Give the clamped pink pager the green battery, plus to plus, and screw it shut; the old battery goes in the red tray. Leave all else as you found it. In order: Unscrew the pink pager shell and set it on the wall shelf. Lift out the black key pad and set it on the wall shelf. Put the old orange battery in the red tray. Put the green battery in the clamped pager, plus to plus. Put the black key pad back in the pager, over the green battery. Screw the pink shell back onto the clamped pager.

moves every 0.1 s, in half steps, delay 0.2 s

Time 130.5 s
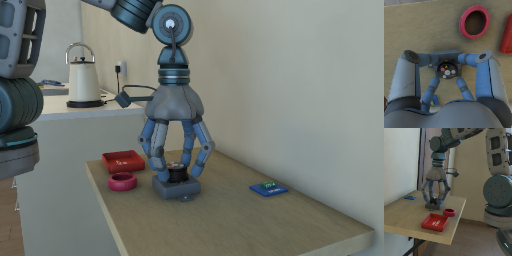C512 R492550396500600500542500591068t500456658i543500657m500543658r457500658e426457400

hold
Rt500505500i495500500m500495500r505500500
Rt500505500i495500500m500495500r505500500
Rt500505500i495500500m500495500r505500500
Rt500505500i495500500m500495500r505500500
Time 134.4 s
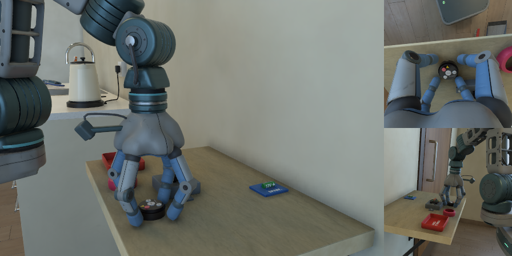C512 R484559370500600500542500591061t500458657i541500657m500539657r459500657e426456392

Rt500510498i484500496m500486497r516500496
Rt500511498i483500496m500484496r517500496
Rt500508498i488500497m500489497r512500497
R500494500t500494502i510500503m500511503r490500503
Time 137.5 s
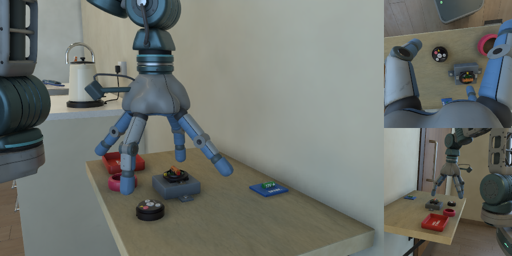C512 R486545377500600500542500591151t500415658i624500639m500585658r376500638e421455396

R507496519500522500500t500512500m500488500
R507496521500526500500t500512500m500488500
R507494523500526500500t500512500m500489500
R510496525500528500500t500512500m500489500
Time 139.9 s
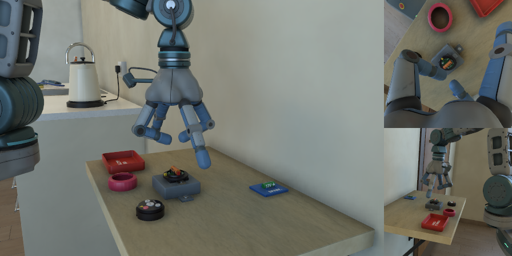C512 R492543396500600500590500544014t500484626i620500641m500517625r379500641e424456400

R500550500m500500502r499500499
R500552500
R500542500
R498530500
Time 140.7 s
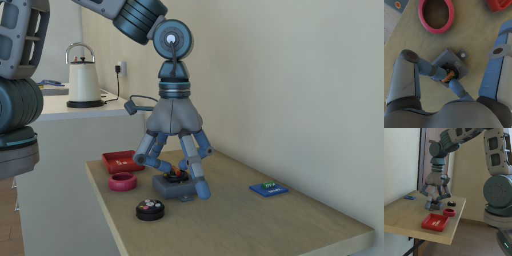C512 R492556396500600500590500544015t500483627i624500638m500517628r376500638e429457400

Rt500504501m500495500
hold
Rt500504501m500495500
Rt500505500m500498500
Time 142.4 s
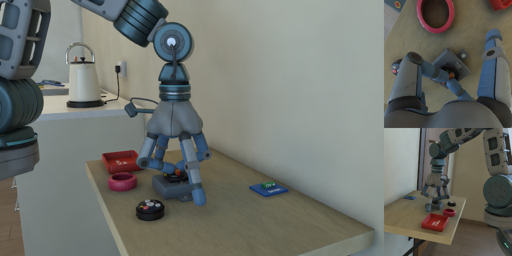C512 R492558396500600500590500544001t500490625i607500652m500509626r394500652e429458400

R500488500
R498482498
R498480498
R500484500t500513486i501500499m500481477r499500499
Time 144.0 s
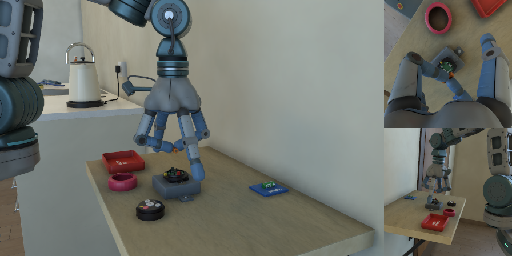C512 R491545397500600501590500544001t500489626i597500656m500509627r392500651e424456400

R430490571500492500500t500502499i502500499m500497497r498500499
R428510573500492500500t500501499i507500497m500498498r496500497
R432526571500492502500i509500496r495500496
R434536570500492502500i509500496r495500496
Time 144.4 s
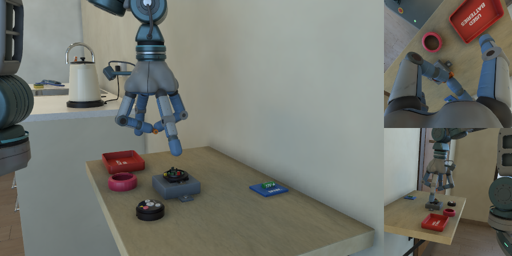C512 R479540409501600500587499549002t500489627i596500656m500510627r392500651e411454404

R433544569500492500500t500502498i505500497m500497497r497500498
R436548562500492500500t500503498i499500500m500496497r500500499
R447548552500494500500r502500501
R458544543500496500500i495500503r504500503
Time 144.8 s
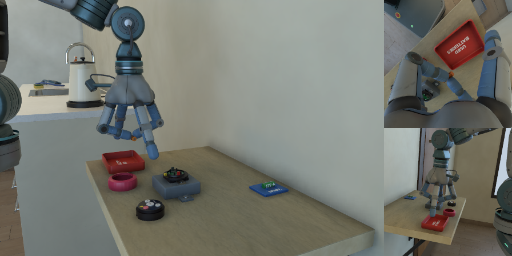C512 R465548424501600500584499554002t500489627i605500652m500510627r387500647e401454407

R472532530i495500503r507500505
R483520519502498502500r507500505
R491510507t500502498i497500501r503500502
Rr499500499
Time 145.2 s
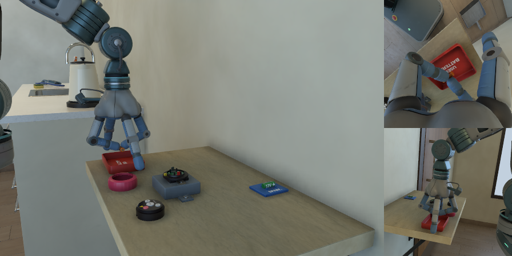C512 R457556432501600500583500556002t500489627i600500655m500510628r392500651e399454409

Rr497500498
hold
hold
hold
hold
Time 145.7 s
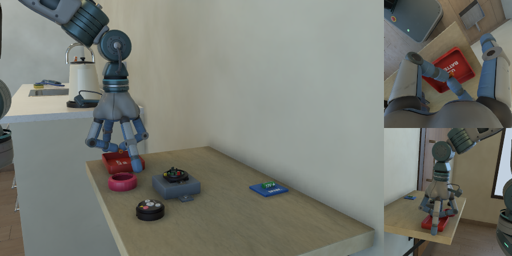C512 R456557433500600501583500556002t500489627i598500655m500510627r392500651e399454409

hold
R502498500
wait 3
R504498499
R508496499498502498500
R510500499
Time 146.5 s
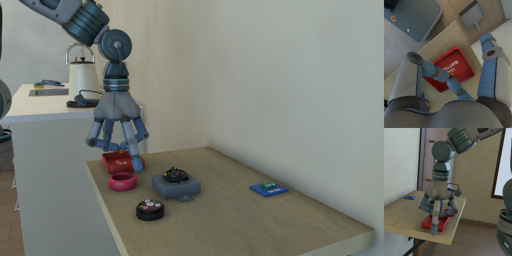C512 R456557433500600501583500556002t500489627i598500655m500510627r391500651e399454409

R506504499500502500500
R504504499500502500500
hold
R500500500
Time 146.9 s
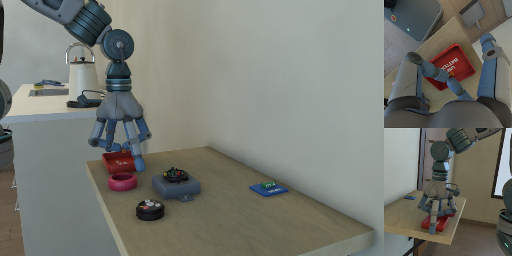C512 R458557433500600500583500555002t500489627i598500655m500510627r391500651e400455410

hold
hold
R500508500t500502499i501500500m500497497r498500499
R500516498t500501499i504500498r497500498
R502518498i507500497r496500497
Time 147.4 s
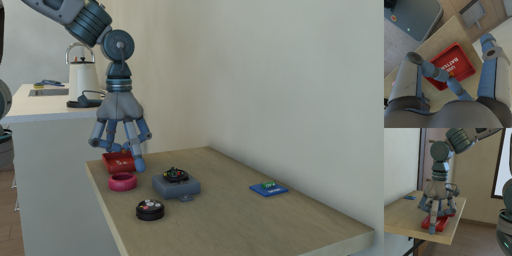C512 R458557432501600500584500555002t500489627i598500655m500510627r391500651e400455410

R502514500t500501500i508500496m500498498r495500496
R500512500i508500495r495500496
R500512500t500501500i505500497m500499499r497500498
Rt500500499i499500501r501500501
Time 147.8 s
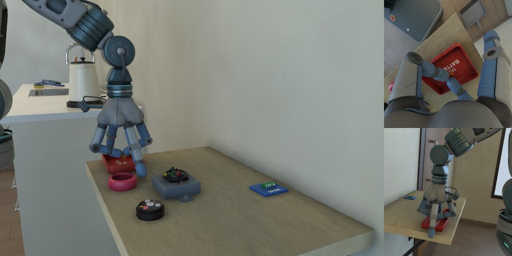C512 R458560432500600500584500555002t500489627i604500653m500510627r388500648e402455410

R500502500t500499499i495500503m500501500r503500503
Rt500496499m500504500
Rt500494500m500506500
Ri509500494m500506500r495500496
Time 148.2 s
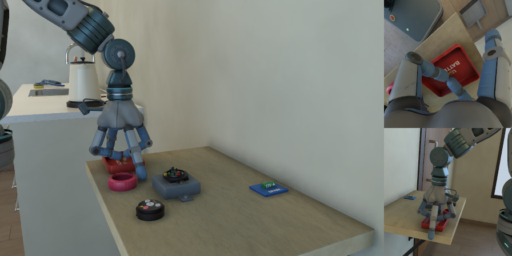C512 R458562432500600500584500555003t500488627i605500652m500510627r387500647e403455411

R500500500500500502500i514500490r494500495
Ri516500489r493500494
Ri512500491r494500495
Ri508500494r494500495
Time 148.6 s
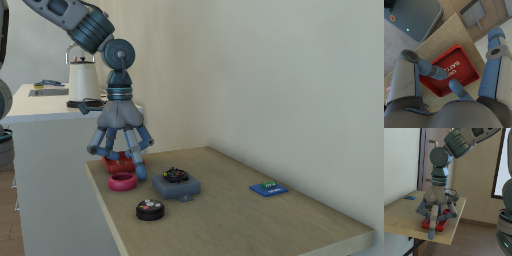C512 R458562432500600500584500555014t500483627i610500649m500516627r384500645e403455411

Ri505500496
hold
hold
R500488500r499500499
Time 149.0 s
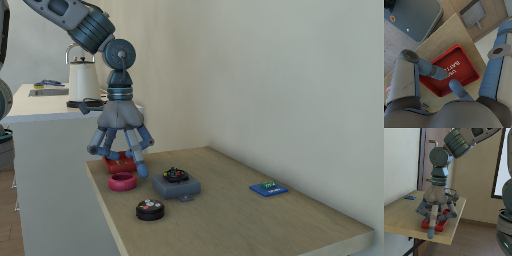C512 R458562432500600500584500555015t500483627i623500639m500517627r377500639e403455411

R502472500
R506450497
R517434491500502500500
R539432476
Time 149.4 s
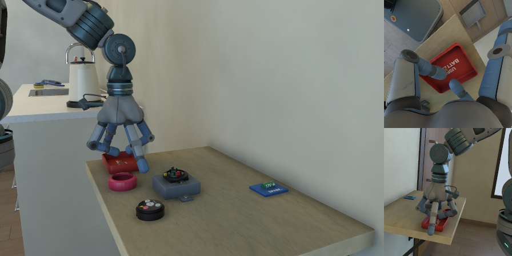C512 R458559432500600500584500555015t500483627i624500638m500517627r376500638e402455410

R565440462500502500500
R584458453500504500500
R590476450
R582490453
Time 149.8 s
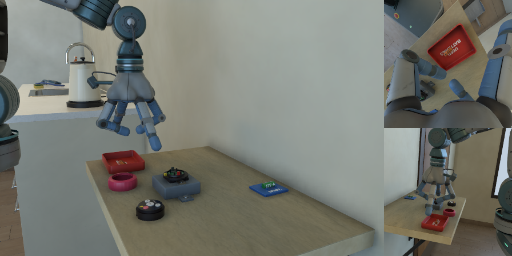C512 R468545427500600500584500554015t500483627i624500638m500517627r376500638e401454408

R571496461500502500500
R550498472
R534498481
R515498490
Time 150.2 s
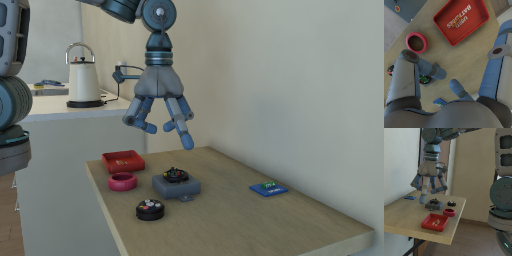C512 R483542418500600500585500552015t500483627i624500638m500517627r376500638e415455406

hold
R500500500
hold
hold
Rt500498504m500503504
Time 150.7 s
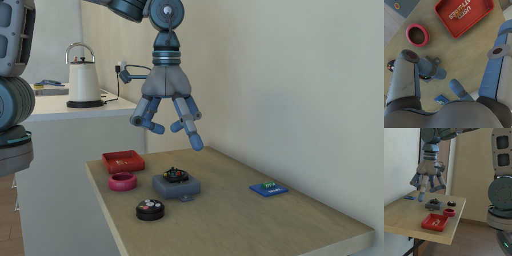C512 R487542416500600500585500552015t500483627i624500638m500517627r376500638e419456405

Rt500484520m500517520
Rt500459531m500545532
Rt500434525m500563527
Rt500442510m500557513
Rm500537501
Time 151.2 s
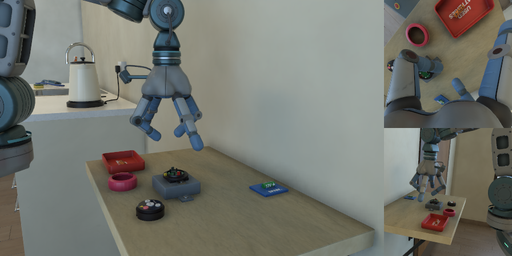C512 R487542416500600500585500552047t500466648i624500638m500532646r376500638e419456405

Rt500486497m500520497
hold
Rt500498499
R504498497t500512500m500489499
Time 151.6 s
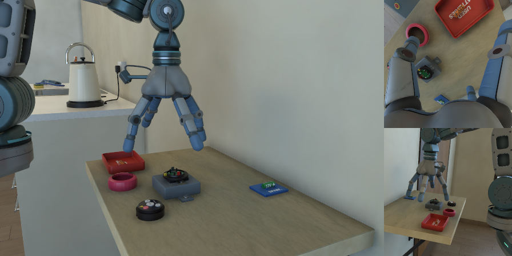C512 R487542416500600500585500552160t500408658i624500638m500589659r376500638e419456405

R513496492
R528494482500502500500t500511499
R544492471t500501500m500499500e536510497
R559492461500502500500t500502500i498500501m500498500r502500502
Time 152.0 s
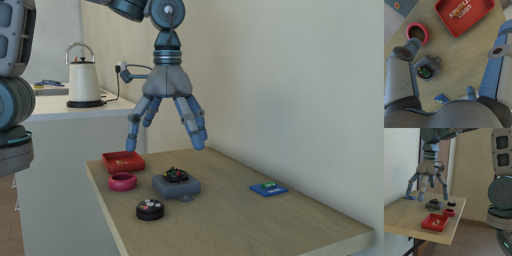C512 R488542415500600500585500552150t500416658i624500638m500585658r376500638e420456405

R572496453500502500500t500502500i500500499m500497500r501500500
R581504448500504500500t500503500i498500502m500496500r502500501
R583514445i497500503r502500502
R581522448500504498500t500499500i501500499m500500499r499500499
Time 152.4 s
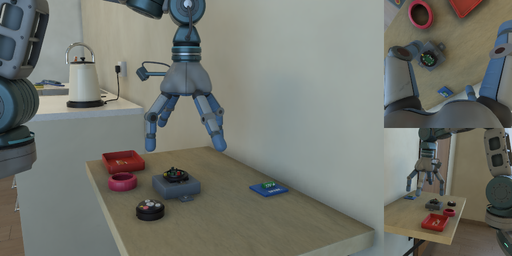C512 R500540408500600500586500551142t500420658i622500639m500581658r377500639e430458403

R579530450m500501500r498500498
R570534453500504498500
R557534461
R542528471
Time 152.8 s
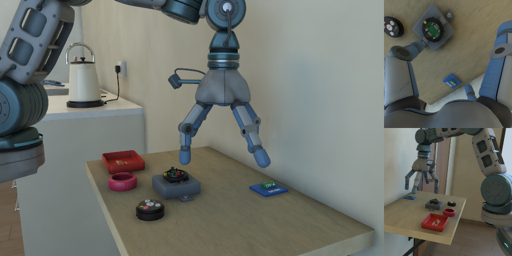C512 R517544397499600500587501549140t500420658i622500639m500579657r377500639e447463397

R530520481
R517512489
hold
hold
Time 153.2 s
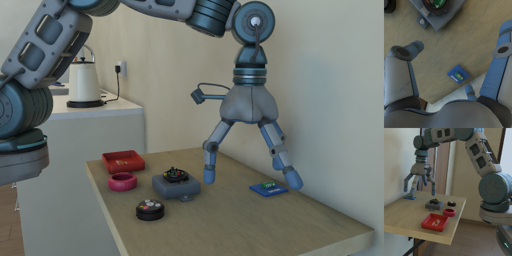C512 R527551390500600500588501548141t500420658i624500638m500580658r376500638e457468393

hold
hold
R498510498
R495520497
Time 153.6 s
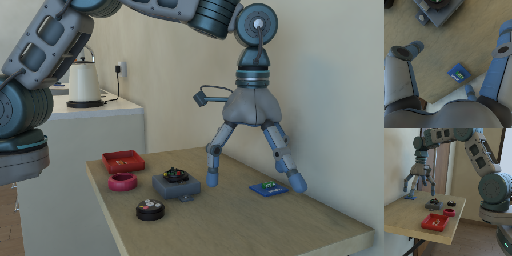C512 R527551390500600500588500548141t500420658i624500638m500580658r376500638e457469393

R496524499
R498522498
R500520500
R500516500
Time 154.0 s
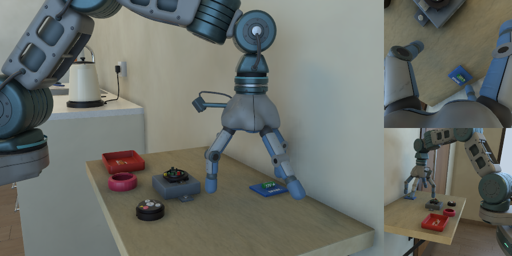C512 R527554389500600500588500548141t500420658i624500638m500580658r376500638e457469393

R500510500
R498504498
R493500497
R489500496m500499500
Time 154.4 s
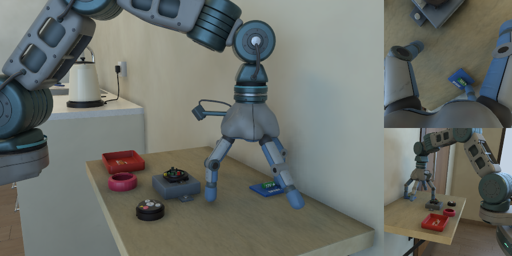C512 R527558389500600500588500548141t500420658i624500638m500580658r376500638e458470393

R485500492
R480500489
R476500487
R476500487500500502500m500498500
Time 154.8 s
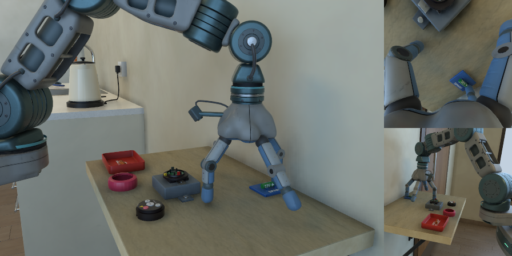C512 R525558388500600500588500548142t500420658i624500638m500581658r376500638e457469393

R480500489
R484500490
Rm500498500
Rm500498500
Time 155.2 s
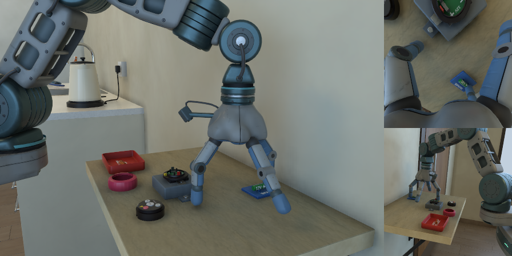C512 R521558386500600500588500548141t500420658i624500638m500580657r376500638e453467392

hold
hold
hold
R504498501
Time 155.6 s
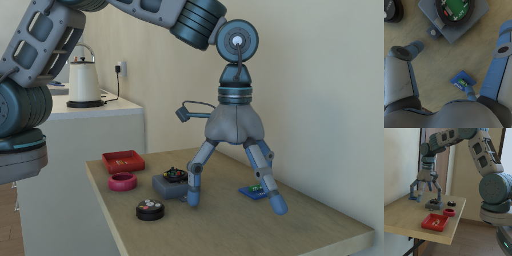C512 R519558385500600500588500548140t500420658i624500638m500579657r376500638e452466392

R511498504t500505500m500492500
R520498509500498500500t500511500m500487500
R524498515t500511500m500487500
R525498517t500511500m500487500
R524500515t500511500m500487500
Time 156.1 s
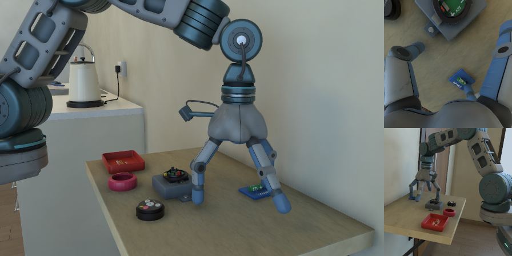C512 R521558386500600500588500548129t500425658i624500638m500573657r376500638e454467392

R522500513t500511500m500488500
R520500511t500511500m500488500
R515500508500498498500t500512500m500488500
R513500506t500512500m500488500
